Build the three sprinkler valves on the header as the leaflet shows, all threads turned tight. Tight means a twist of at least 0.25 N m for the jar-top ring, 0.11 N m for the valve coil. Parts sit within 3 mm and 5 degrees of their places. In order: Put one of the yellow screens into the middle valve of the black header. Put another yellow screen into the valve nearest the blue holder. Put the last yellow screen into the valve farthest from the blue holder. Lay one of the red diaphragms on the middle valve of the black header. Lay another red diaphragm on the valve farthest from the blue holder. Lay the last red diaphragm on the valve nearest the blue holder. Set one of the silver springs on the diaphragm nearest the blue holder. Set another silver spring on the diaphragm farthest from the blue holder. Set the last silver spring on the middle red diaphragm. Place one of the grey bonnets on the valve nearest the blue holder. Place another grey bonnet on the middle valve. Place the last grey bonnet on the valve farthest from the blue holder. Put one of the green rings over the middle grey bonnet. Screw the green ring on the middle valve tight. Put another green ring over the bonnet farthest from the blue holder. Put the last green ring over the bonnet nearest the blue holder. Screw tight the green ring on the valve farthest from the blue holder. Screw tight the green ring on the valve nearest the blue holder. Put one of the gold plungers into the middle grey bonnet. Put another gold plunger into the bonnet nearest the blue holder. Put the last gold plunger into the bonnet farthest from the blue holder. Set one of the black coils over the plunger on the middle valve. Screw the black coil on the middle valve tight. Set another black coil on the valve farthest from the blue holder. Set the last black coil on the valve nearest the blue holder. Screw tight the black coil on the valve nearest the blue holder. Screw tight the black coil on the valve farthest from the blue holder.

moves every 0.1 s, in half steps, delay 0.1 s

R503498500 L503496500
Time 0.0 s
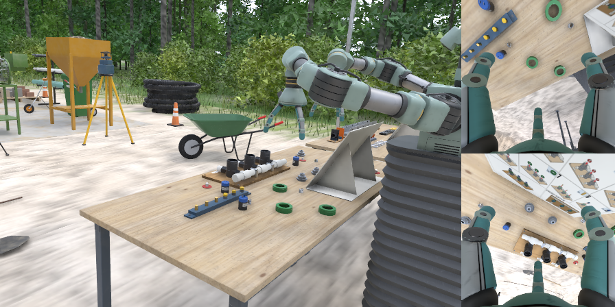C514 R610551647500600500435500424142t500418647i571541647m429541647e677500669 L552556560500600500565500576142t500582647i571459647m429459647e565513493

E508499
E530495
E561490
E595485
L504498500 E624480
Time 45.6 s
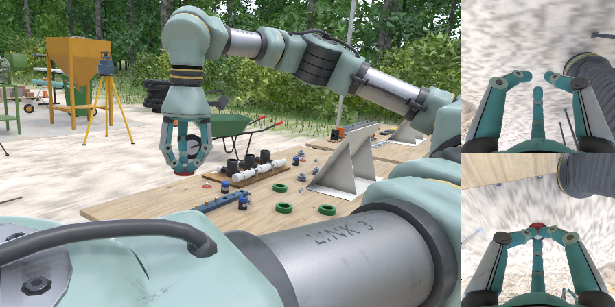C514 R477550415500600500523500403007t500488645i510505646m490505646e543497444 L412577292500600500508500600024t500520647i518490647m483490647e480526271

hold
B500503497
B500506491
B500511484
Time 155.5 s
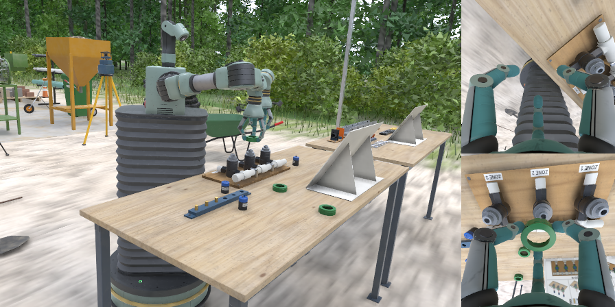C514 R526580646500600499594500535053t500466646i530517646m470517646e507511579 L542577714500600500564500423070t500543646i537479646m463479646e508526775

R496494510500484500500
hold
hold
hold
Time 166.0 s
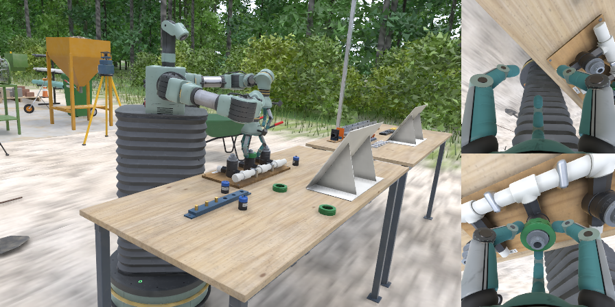C514 R526599649499600500400499506053t500466646i530517646m471518646e509542581 L542577714500600500564500423070t500543646i537479646m463479646e508526775

R500496504499648498500
R500496504499644498500t500511497i486493496m512490496
R499496503500624500500t500504499i495498499m504497499
R499496503500590500500t500499500i501500500m499501500
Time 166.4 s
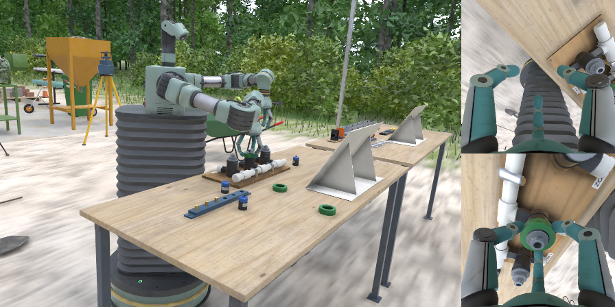C514 R526599649500600500441500581053t500465646i530517646m471518646e509549582 L542577714500600500564500423070t500543646i537479646m463479646e508526775

R499498503500530500500t500498500i502501500m498501500
R499498503500472500500t500497500i502502500m497501500
R499498503500416500500t500497500i503503500m496502500
R499496503500380500500t500495500i504503500m495503500
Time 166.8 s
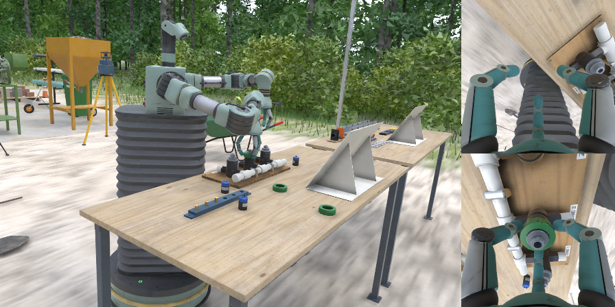C514 R526600649500600500468500595058t500462646i532518646m469519647e508552582 L542577714500600500564500423070t500543646i537479646m463479646e508526775

R499496503500360500500i504503500m496502500
R498496501500352500500m497501500
R496498502500352500500
R496498502500352500500
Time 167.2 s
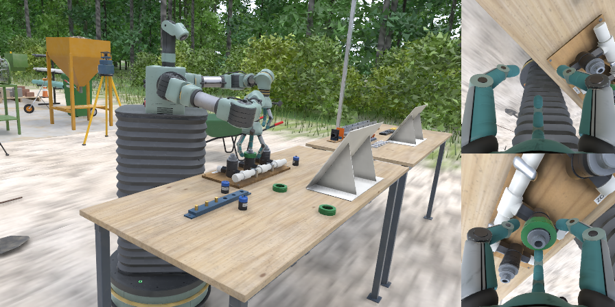C514 R526599649500600500411500546068t500458646i536521646m464522647e510545581 L542577714500600500564500423070t500543646i537479646m463479646e508526775

R496498502500352500500m499500500
R498496501500352500500
R496496502500352500500
R496496502500352500500
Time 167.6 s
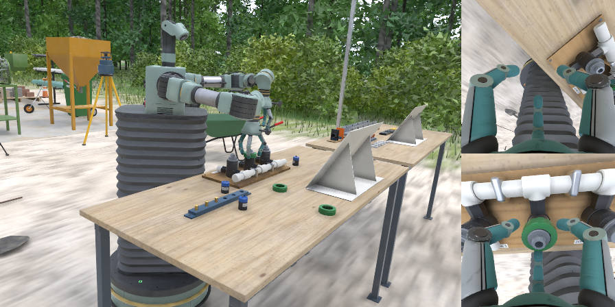C514 R526600649500600499409500459069t500457646i537521646m463522646e510538581 L542577714500600500564500423070t500543646i537479646m463479646e508526775

R496496502502350499500
R498496501501350502500
R498498501501352502500
R498498501500352500500
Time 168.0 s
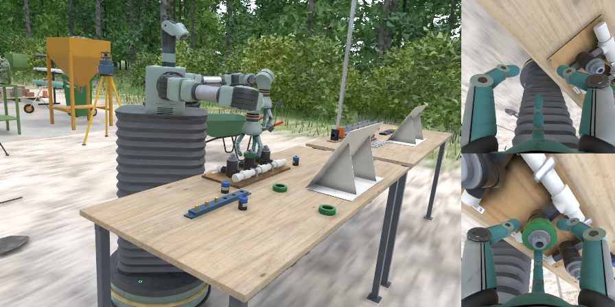C514 R526599649500600500475500403069t500457646i537521646m463522646e511531581 L542577714500600500564500423070t500543646i537479646m463479646e508526775

R498498501500352500500
R496496500500352500500
R498496501500352500500
R498496501500352500500
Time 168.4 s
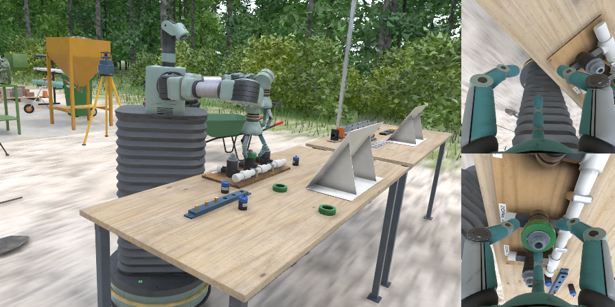C514 R526599649500600500559500420069t500457646i537521646m463522646e512525582 L542577714500600500564500423070t500543646i537479646m463479646e508526775

R498498501500352500500
R498498501500354500500t500504500i497498500m503498500
R498498501501362502500t500505500m504497500
R498496501500378500500t500505500i496498500
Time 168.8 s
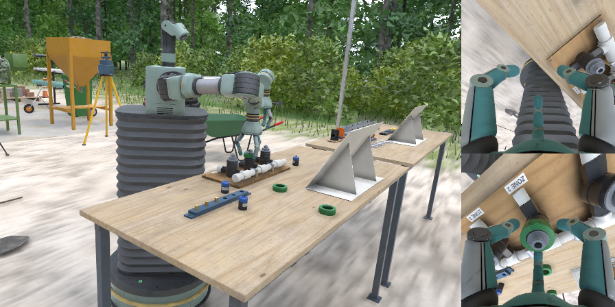C514 R526599649500600500600500495068t500458646i536521646m463521646e512519584 L542577714500600500564500423070t500543646i537479646m463479646e508526775

R498498501500418500500t500505500i496498500m504498500
Rt500505500m504498500
R496498502t500499500i496498500m504498500
R498496501t500505499i495497499m506497499
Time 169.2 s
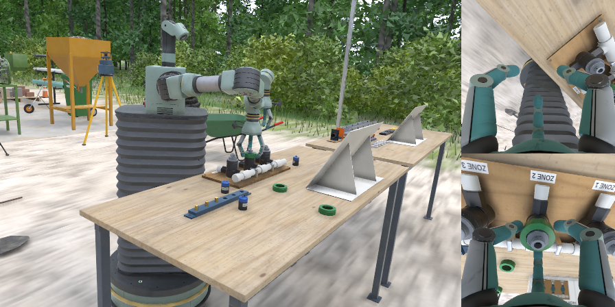C514 R526600649500600500587500549057t500464647i532519646m468518647e512516584 L542577714500600500564500423070t500543646i537479646m463479646e508526775

Rt500514496i484491495m517490494
R498496501500506500500t500523492i475485489m527485488
R496496502500538500500t500521492i476486489m525486488
R497496503500578500500t500518494i479489492m522487491
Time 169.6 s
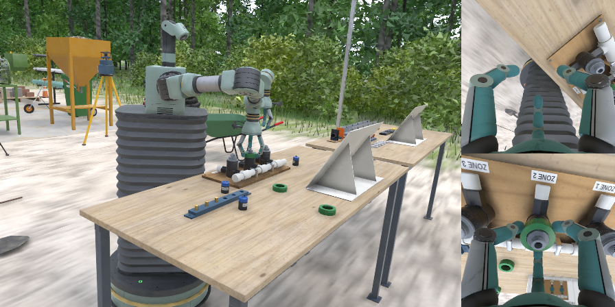C514 R526600649500600500588500548052t500466646i530516646m470517646e512516584 L542577714500600500564500423070t500543646i537479646m463479646e508526775

R497496503500614500500t500515495i481491493m519488492
R497496503500636500500t500514496i483491494m518489493
R497496503500644500500t500513496i484492494m517490494
R497496503500648500500
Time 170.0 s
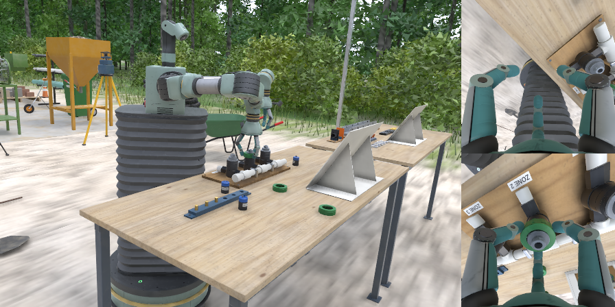C514 R526600649500600500599500483053t500466646i529517646m470517646e512520583 L542577714500600500564500423070t500543646i537479646m463479646e508526775

R497496503500648500500t500512496m516491494
R497496503500650500500
R497496503498650501500i485492495
R497496503498650501500m517490494
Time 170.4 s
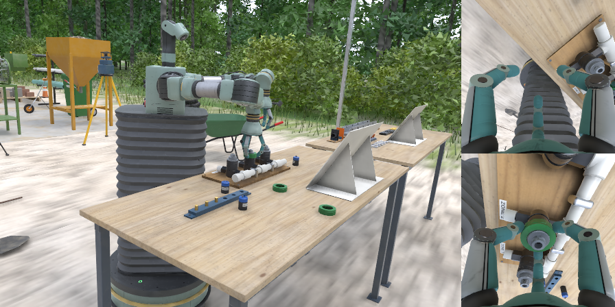C514 R526600649500600500549500413053t500466646i529518646m470518646e511526582 L542577714500600500564500423070t500543646i537479646m463479646e508526775

R497496503500648500500
R497496503499648498500i484491494m518489493
R497496503499648498500
R497496503500648500500
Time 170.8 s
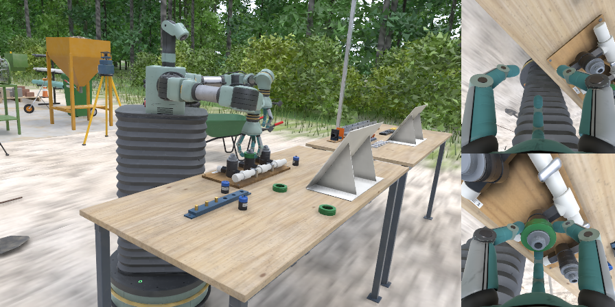C514 R526600649500600500463500407053t500466646i530518646m470518646e511532581 L542577714500600500564500423070t500543646i537479646m463479646e508526775

R497496503500650500500t500512496i482491493
R499496503500650500500
R499496503500650500500
R497496503500648500500
